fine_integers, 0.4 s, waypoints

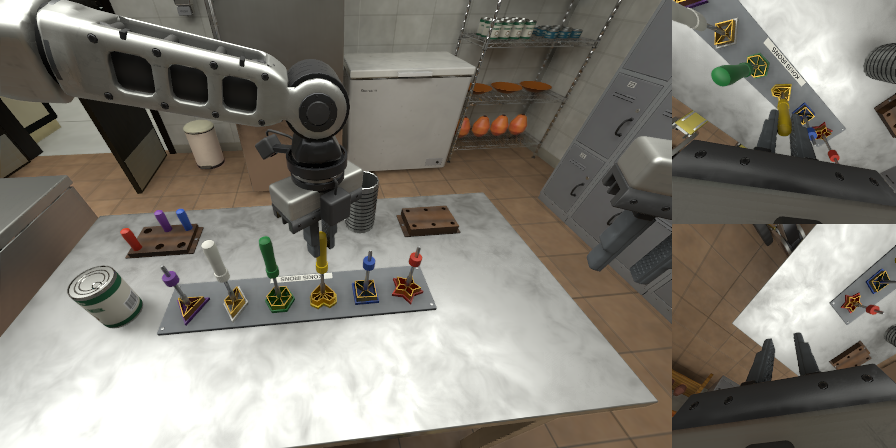R 316 -286 231, 0 0 -100, 39 92 0, 28. L 399 41 153, 1 1 -100, 67 -74 0, 17. Base. Head 3 43. Camera 122 4 453, 73 4 -68, 5 -100 0
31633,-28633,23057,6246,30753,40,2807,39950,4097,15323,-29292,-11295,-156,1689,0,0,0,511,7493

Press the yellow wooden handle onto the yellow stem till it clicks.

31675,-28633,23043,6245,30753,41,2807,39876,4096,15625,-29341,-11311,26,12,-6,8,6,508,7490
